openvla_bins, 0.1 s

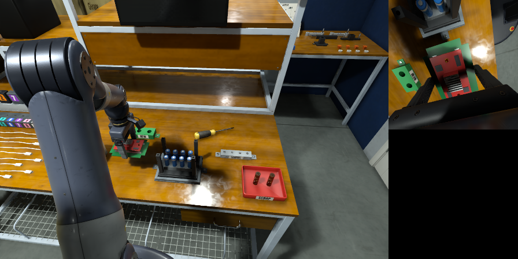R -249 62 805, 2 74 68, -12 67 -73, 91. Base. Camera 710, -3 -73 -68

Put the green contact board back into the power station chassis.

141 121 120 128 127 128 189 128 128 128
